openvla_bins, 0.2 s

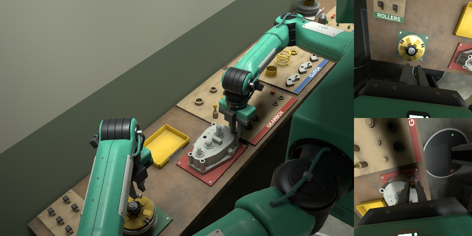R 198 46 1116, 11 74 67, 71 42 -57, 19. L -103 187 863, 10 73 67, 66 -56 50, 19. Base. Camera 880, -10 -73 -67

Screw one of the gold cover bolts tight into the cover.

128 128 128 118 62 69 43 128 128 128 128 128 128 43 128 128 128
